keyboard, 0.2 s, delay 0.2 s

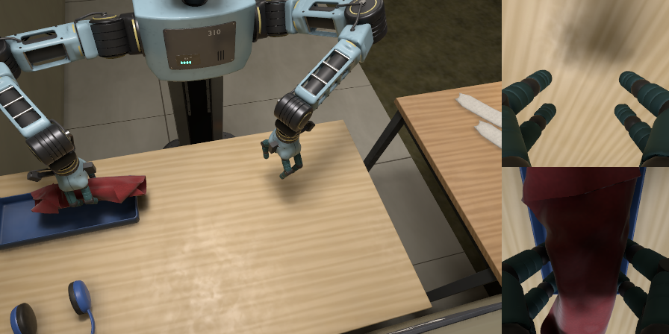R -373 855 411, 1 100 0, -25 0 97, 44, tips 18 -27 130, 19 33 131, -19 31 132, -19 -30 131. L 142 832 509, 0 100 0, 57 0 -82, 61, tips 18 38 131, 19 -38 131, -19 -38 131, -19 38 131. Base. Camera 964, 6 86 51, 100 -7 0

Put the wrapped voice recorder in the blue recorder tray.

R> a3 f9 x15
